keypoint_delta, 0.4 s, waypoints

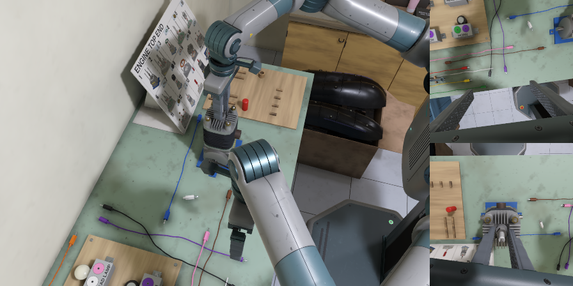R 21 879 735, 0 100 0, -43 0 -90, 29. L 67 824 358, 0 100 0, 28 0 96, 128. Base. Camera 1924, 0 82 58, 100 0 0

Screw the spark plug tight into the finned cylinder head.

R499500500484500475518500524 L500500500 B500500500
